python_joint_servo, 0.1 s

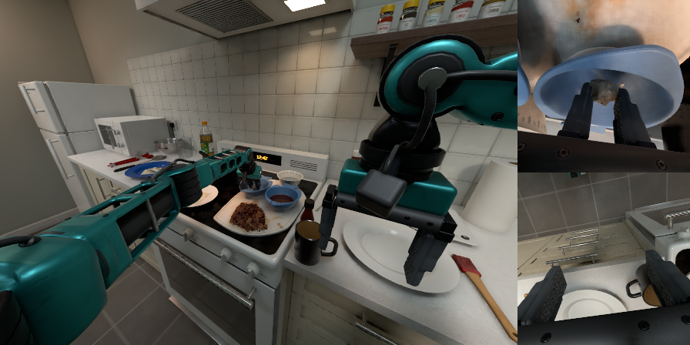R joints 112 14 -84 101 -67 96 -90, 346 13 1136, 0 0 -100, 0 100 0, 94. L joints 83 32 -78 28 77 -57 6, 717 425 967, 52 8 -85, -15 99 0, 27. Torso joints 221. Camera 119 48 1331, 79 47 -39, 51 -86 0
right.servo_j([1.957, 0.240, -1.467, 1.764, -1.163, 1.683, -1.574])
right.gripper.move(0.094)
left.servo_j([1.441, 0.551, -1.367, 0.486, 1.352, -0.987, 0.098])
left.gripper.move(0.027)
torso.move(0.221)

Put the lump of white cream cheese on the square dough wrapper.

left.servo_j([1.464, 0.578, -1.367, 0.540, 1.340, -1.021, 0.126])
